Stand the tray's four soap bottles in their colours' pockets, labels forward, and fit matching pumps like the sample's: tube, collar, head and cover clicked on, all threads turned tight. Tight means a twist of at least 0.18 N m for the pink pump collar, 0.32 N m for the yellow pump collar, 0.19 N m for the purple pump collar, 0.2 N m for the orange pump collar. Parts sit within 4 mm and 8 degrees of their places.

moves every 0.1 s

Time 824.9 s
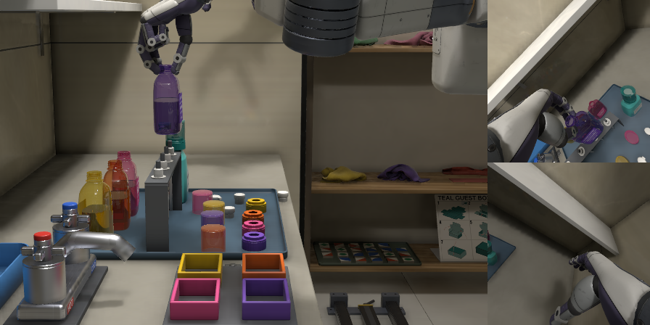C511 R493495693500600500401500517096t515488623i521606624m504606625r487607622l472604602e569493735 L468523583497600501596503473015t515469624i525439626m507439625r490458556l478459551e527500503

L528507433
L527510433
L527512433
L527513435500501500500
L527514434t504473489r500499499l500499500
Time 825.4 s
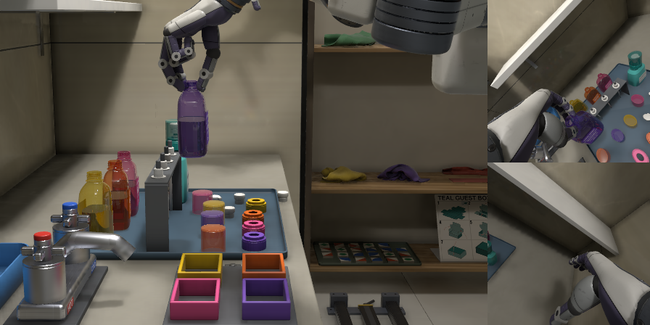C511 R493495693500600500401500517096t515488623i521606624m504606625r487607622l472604602e569493735 L480527551497600501596503473015t515469624i525439626m507439625r490458556l478459551e554497479

L526515435
L525516435
L524517435
L524518435499501499500e561472491
L525519434e554476497
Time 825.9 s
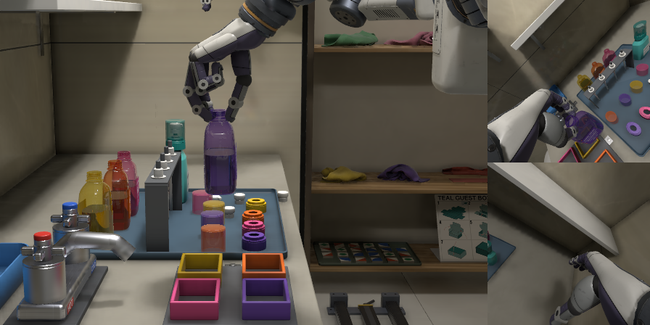C511 R493495693500600500401500517096t515488623i521606624m504606625r487607622l472604602e569493735 L492535520497600501596503472015t516469624i525439626m507439625r490457556l478458551e586484468

L524519435
L524521435
L524523436
L522524442500500500500
L518523451
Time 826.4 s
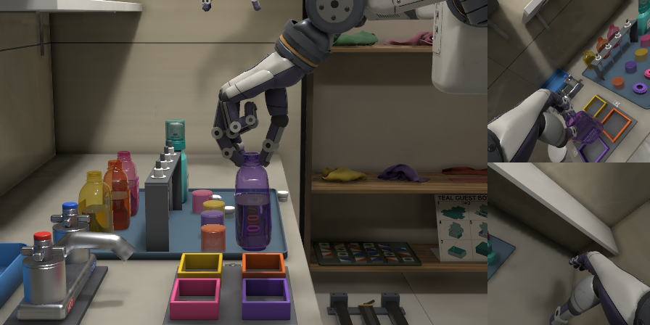C511 R494495693500600500401500517096t515488623i521606624m504606625r487607622l472604602e569493735 L503546490498600501596502472015t516469624i525439626m507439625r490457556l478458551e605476469

L512521466
L507519481
L502514493
L500507499
hold
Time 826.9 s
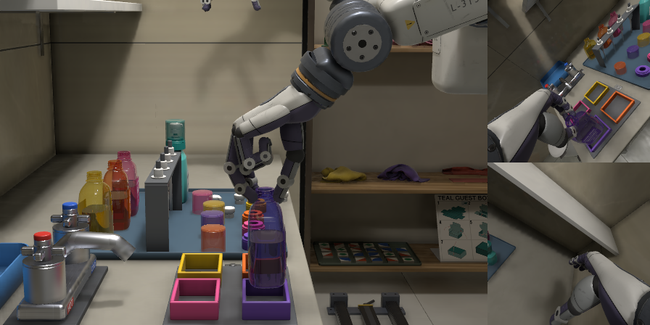C511 R493495693500600500401500517096t515488623i521606624m504606625r487607622l472604602e569493735 L506554481497600501596503472015t516469624i525439626m507439625r490457556l478458551e606477469

hold
hold
hold
L501505501499499502500
L502511501499499503500
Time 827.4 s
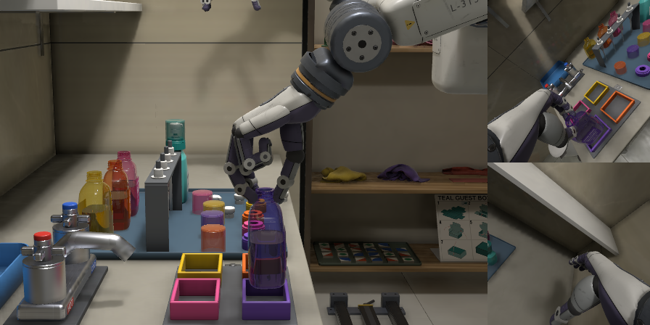C511 R493495693500600500401500517096t515488623i521606624m504606625r487607622l472604602e569493735 L506554481497600501596503472015t516469624i525439626m507439625r490457556l478458551e606477469

L502517501
L501519500
L500518500
L500514500
L500507500
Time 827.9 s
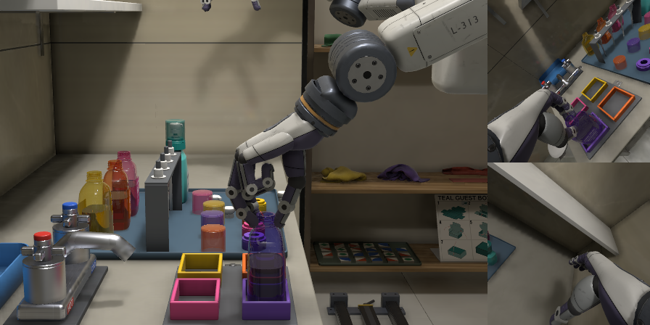C511 R493495693500600500401500517096t515488623i521606624m504606625r487607622l472604602e569493735 L507561481495600500596505473015t516469624i525439626m507439625r490457556l478458551e604478469

hold
hold
L500500500
hold
Lt502486496i498508498m499507497
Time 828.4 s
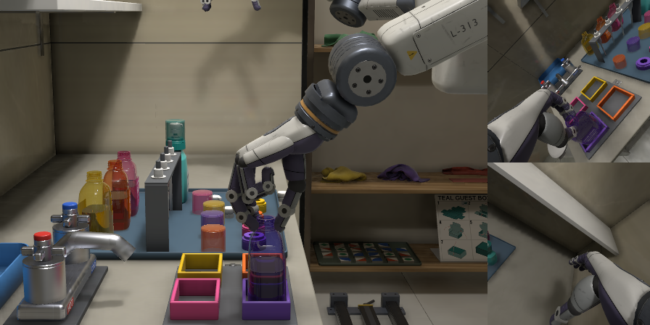C511 R493495693500600500401500517096t515488623i521606624m504606625r487607622l472604602e569493735 L507563481495600500596505473015t516469624i525439626m507439625r490457556l478458551e604478469

Lt499500500i500501500m500501500
Lt500502500i500498500m500498500
Lt500504500i500496500m500496500
Lt500505499i500493499m500493499r500501502l500501501
Lt499504500i499494499m500494500r500503503l500500503
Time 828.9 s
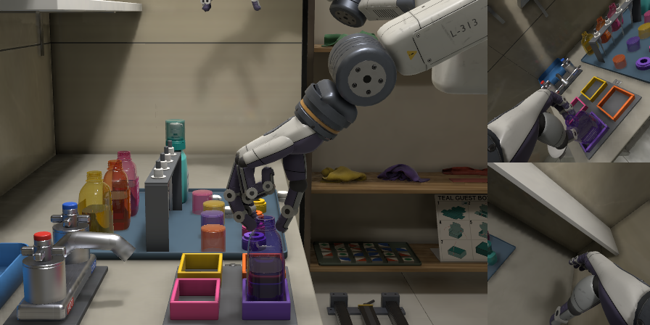C511 R493495693500600500401500517096t515488623i521606624m504606625r487607622l472604602e569493735 L507563481495600500596505472024t516473624i525434626m507435625r490457556l478458551e604478469

Lt499501500i499497500m500497500r500502506l500501503
Lr500501504l501502506
L500495500t500504500i500496500m500496500
L501486500r500500502l500500503
L500475503t500504500r500500502l500500502
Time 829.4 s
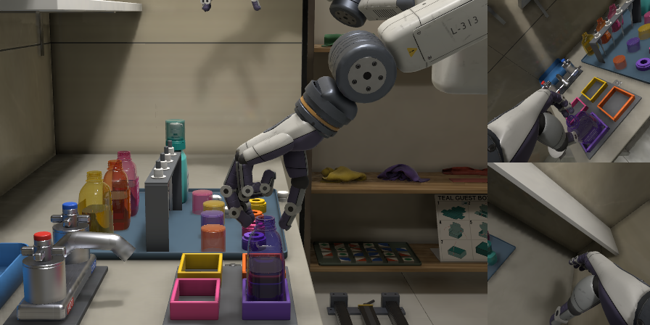C511 R493495693500600500401500517096t515488623i521606624m504606625r487607622l472604602e569493735 L507561481495600500596505472035t515478624i524428625m507428625r490460562l478460558e605477469

L498468508r500500502
L491467520r500500502e501496501
L482470536r500500502e490500499
L473477552r500500502e477507496
L467484561
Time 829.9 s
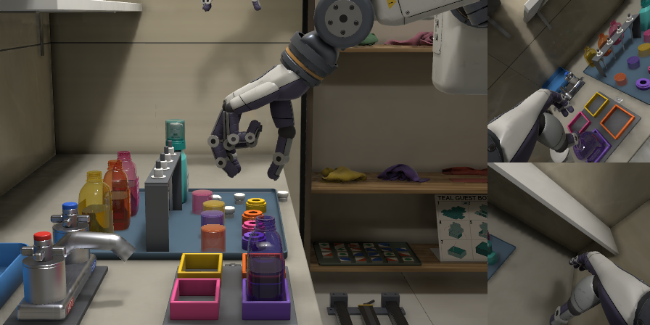C511 R494495693500600500401500517096t515488623i521606624m504606625r487607622l472604602e569493735 L502547493495600500596505472037t515479624i524427625m507427625r490460565l478461559e603476469

L465490565
L464495566
L465498566501499500500
L464500567501499499500
L464501566
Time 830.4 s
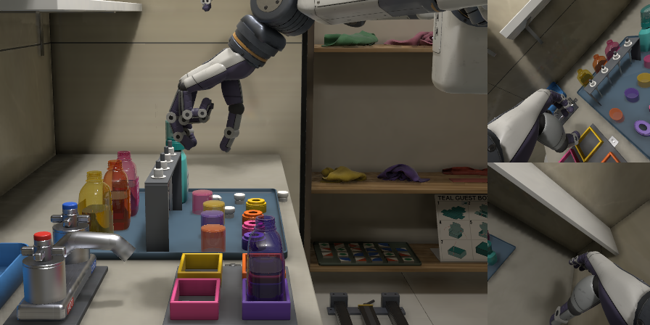C511 R494495693500600500401500517096t515488623i521606624m504606625r487607622l472604602e569493735 L485544524496600500596504473037t515479624i524427625m507427625r490460566l478461559e578489469

L465502565
L465503566
L465504566500499500500
L465505567e437523542
L466506567e441519547
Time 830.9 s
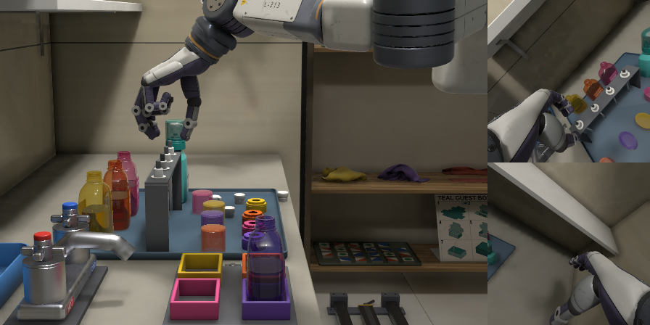C511 R494495693500600500401500517096t515488623i521606624m504606625r487607622l472604602e569493735 L470546552497600500596503474037t515479624i524427625m507427625r490460566l478461559e547504484

L466506566500500500500
L466507566
L466507565
L466509565500500500500
L469511560
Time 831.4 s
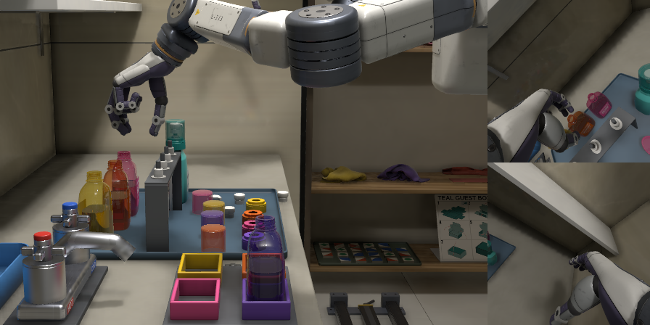C511 R493495693500600500401500517096t515488623i521606624m504606625r487607622l472604602e569493735 L453549586498600500597502474037t515479624i524427625m507427625r490460566l478461559e525510510

L473513552e476505552
L481516536e485504538
L489517519
L495515506
hold
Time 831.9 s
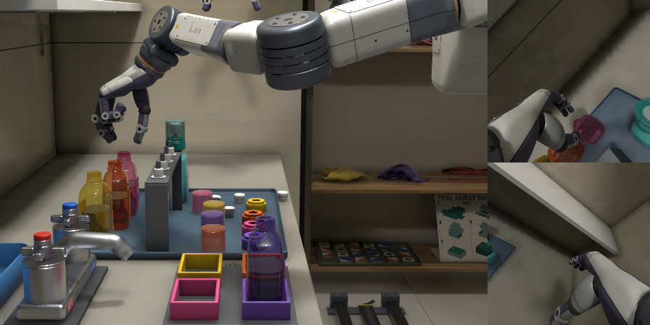C511 R493495693500600500401500517096t515488623i521606624m504606625r487607622l472604602e569493735 L445556602498600500597502474037t515479624i524427625m507427625r490460566l478461559e518513527

hold
hold
hold
hold
hold
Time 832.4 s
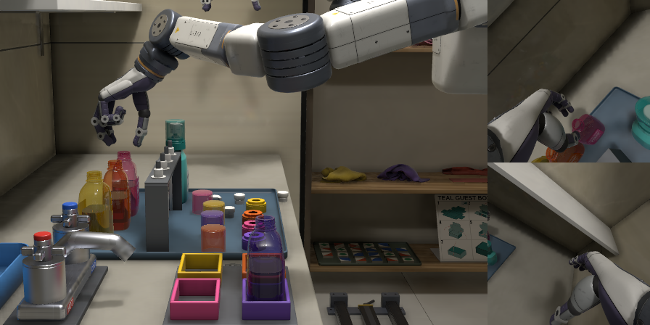C511 R494495693500600500401500517096t515488623i521606624m504606625r487607622l472604602e569493735 L445557602497600500597503474037t515479624i524427625m507427625r490460566l478461559e518513527

L501507500
L501513501t500496500i500505500m500505500
L500519501
L499517501t500496500i500505500m500505500
L500512500t500497500i500505500m500505500
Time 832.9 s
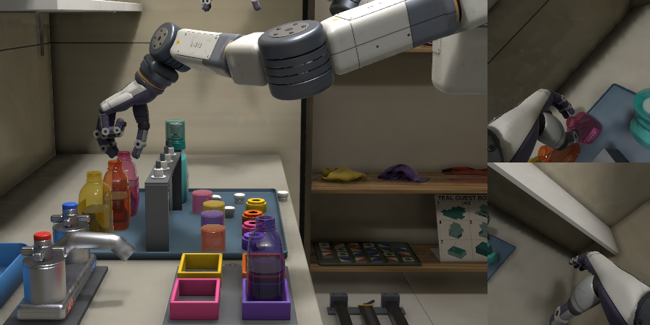C511 R493495693500600500401500517096t515488623i521606624m504606625r487607622l472604602e569493735 L445563602497600500597503474028t515475624i524432625m507433625r490460566l478461559e519516527

L500505500t500497500i500505500m500505500
Lt500497500i500505500m500505500
Lt500496500i500505500m500505500
Li500505500m500506500
Lt499501500i500505500m500500499
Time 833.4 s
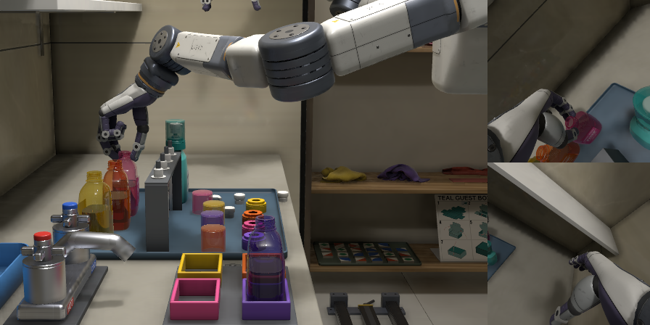C511 R494495693500600500401500517096t515488623i521606624m504606625r487607622l472604602e569493735 L445564602497600501597503474018t516473625i524440626m507439626r490460566l478461559e519517528

Lt500494499i499502499m499503498
Lt501482495i498506497m499507496r500500497l501500498
Lt502478493i498507496m499509496
L501495500t502481494i498509497r500500497l501500497
L502486501i499510497m500510496r500500497
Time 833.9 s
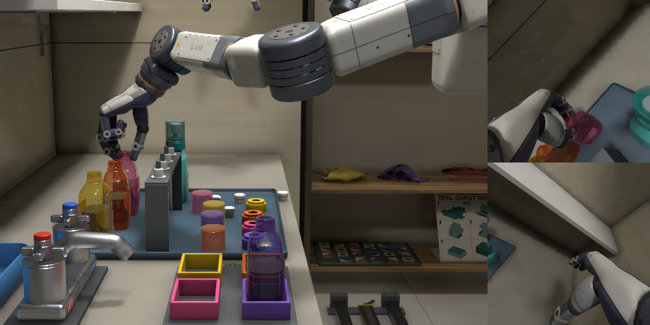C511 R493495693500600500401500517096t515488623i521606624m504606625r487607622l472604602e569493735 L445563602497600500597503474016t515470624i523439625m506439625r490460563l479461557e519517528

L505470503l500500498
L510453504r500500497l500500498e495479495
L515441497t502480493i498510496m499511496r500500497l500500498e497474488
L516436485t502477492i497512496m499512495l500499498e500471480
L515441468500501500500t503474490i497513495m499513494r500499497l500499498
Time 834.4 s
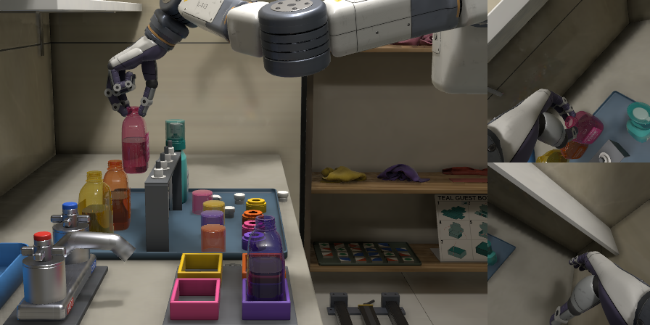C511 R493495693500600500401500517096t515488623i521606624m504606625r487607622l472604602e569493735 L449543601497600501597503474015t515470624i524440625m506440625r491460559l479460554e518508523

L513447454t503473490m500513494l500499498
L512457443500501499500i497514495
L511466436r499499499l500499499
L511474432500501499500
L511481430e535488452
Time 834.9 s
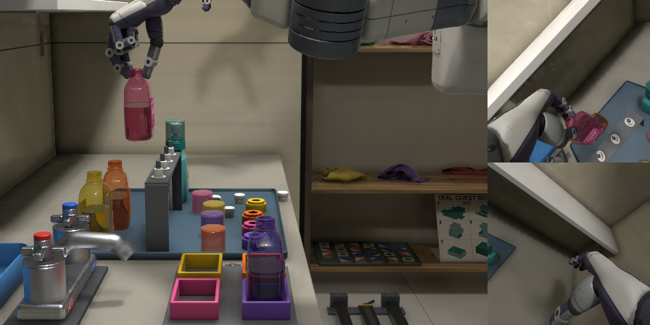C511 R493495693500600500401500517096t515488623i521606624m504606625r487607622l472604602e569493735 L455522571497600501596503473015t515470624i523440625m506440625r490458556l478458551e527500503

L512488429500501500500r500498499
L512494428500501500500
L513499428
L514504428500501499500
L516508429
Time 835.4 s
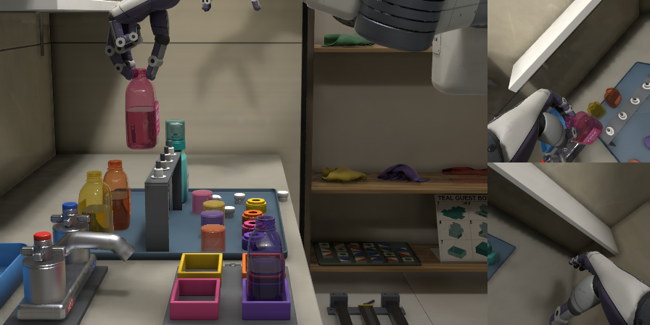C511 R493495693500600500401500517096t515488623i521606624m504606625r487607622l472604602e569493735 L461521541497600501596503471015t515470624i523440625m506440625r490457556l478458551e547497483

L518513430500501500500
L519517432
L521522434500501500500
L523526436
L524530439
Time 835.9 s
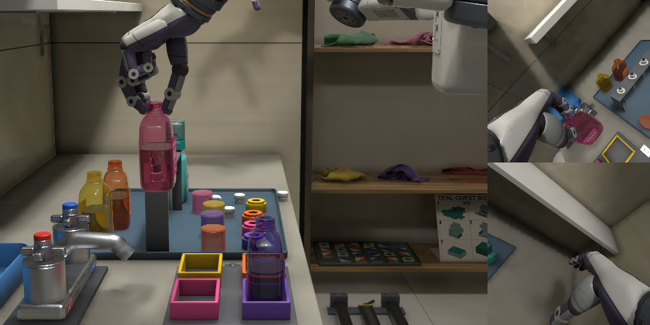C511 R493495693500600500401500517096t515488623i521606624m504606625r487607622l472604602e569493735 L471531506497600501595503470015t515470624i523440625m506440625r490457556l478458551e570492472

L526534442
L528539445500501500500
L527539453
L524537462
L517530476
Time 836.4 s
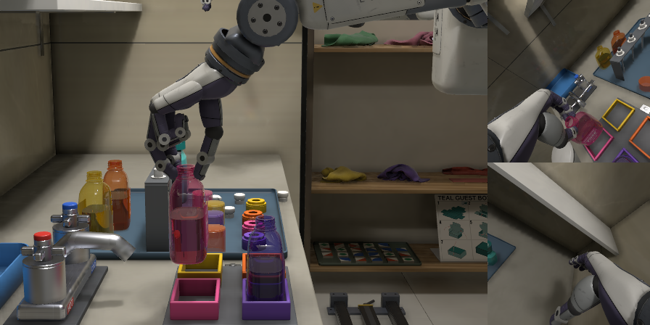C511 R494495693500600500401500517096t515488623i521606624m504606625r487607622l472604602e569493735 L483549484497600501595503469015t515470624i523440625m506440625r490457556l478458551e585484468

L510524488
L504515496
hold
hold
hold
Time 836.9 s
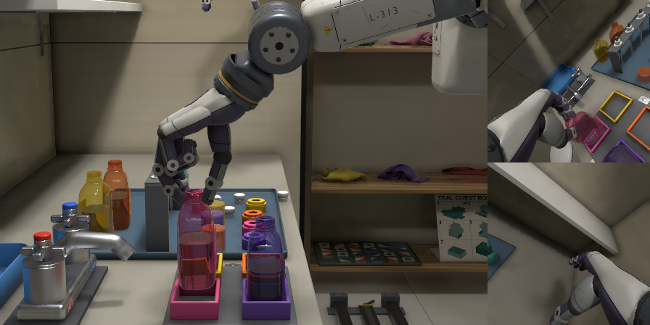C511 R493495693500600500401500517096t515488623i521606624m504606625r487607622l472604602e569493735 L484554481497600501595503469015t515470624i523440625m506440625r490457556l478458551e586484468

hold
hold
L500505500498499501500
L501511500498499503500
L502517500498499502500
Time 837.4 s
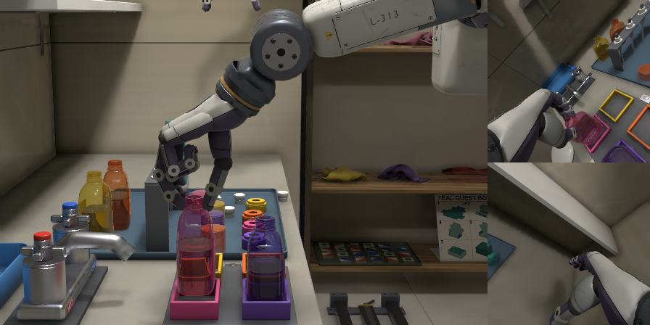C511 R493495693500600500401500517096t515488623i521606624m504606625r487607622l472604602e569493735 L484556482496600499595504470015t515470624i523440625m506440625r490457556l478458551e586484468

L501518500
L500517501
L500513500
L500506500
hold
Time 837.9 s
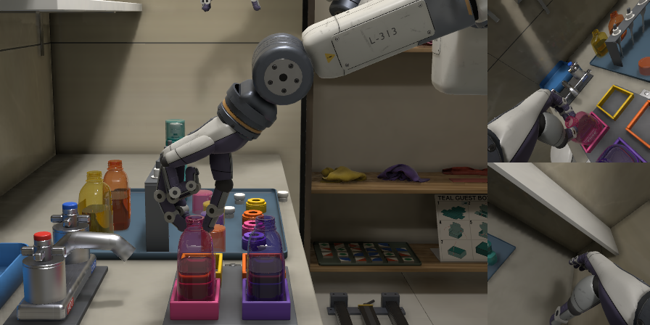C511 R493495693500600500401500517096t515488623i521606624m504606625r487607622l472604602e569493735 L484563481495600499595504470015t515470624i523440625m506440625r490457556l478458551e585485468

hold
hold
hold
L500501500t501486496i499507498m499507498
Lt500501500i500501500m500501500
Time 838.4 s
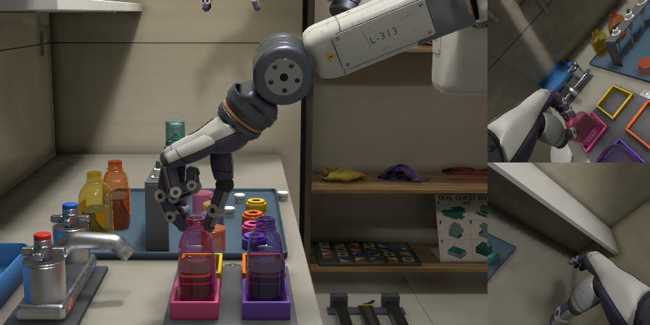C511 R494495693500600500401500517096t515488623i521606624m504606625r487607622l472604602e569493735 L485563482495600499595504470016t515470624i524440626m506440626r490457556l478458551e585485468

Lt500502500i500498500m500498500
Lt500504500i500496500m501496500
Lt500505500i500492500m500492500r500501502l500501501
Lm500493500r500504503l500502504
Lt500501500i500496500m500497500r500501505l500501503
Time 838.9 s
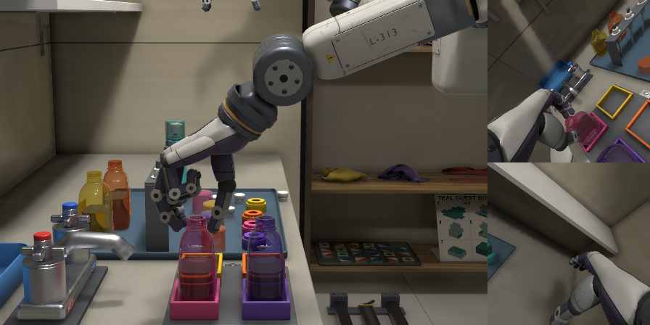C511 R493495693500600500401500517096t515488623i521606624m504606625r487607622l472604602e569493735 L485563481495600499595504470030t515477624i524432626m506432626r490460558l478460554e585485468

Lt500498500r500501503l501501505
L500494500t500503500i500496500m500496500r500499505
L500485500l501501504
L500474503r500499503l500500502
L498466508t500501500r500500502l500500502
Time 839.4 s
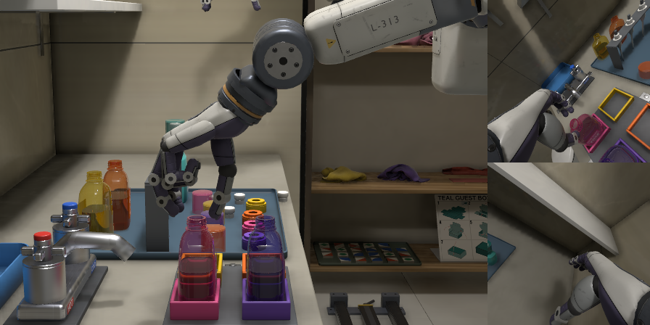C511 R493495693500600500401500517096t515488623i521606624m504606625r487607622l472604602e569493735 L485557482495600499595504470037t515479624i524428626m506428626r490459564l479461559e586484468

L493464520
L485467536500501500500r500501501
L478476553r500501501
L473485562501502500500
L471492566501502500500
